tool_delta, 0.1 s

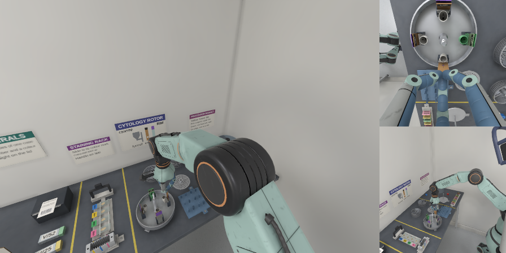R -109 576 436, 0 100 0, 3 0 100, 0, tips 0 -8 146, 7 3 147, -8 4 147. Base. Head -5 30. Camera 720, 0 49 87, 100 0 0

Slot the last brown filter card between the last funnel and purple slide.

R500500509500500500501t500505498i493497496m508494495
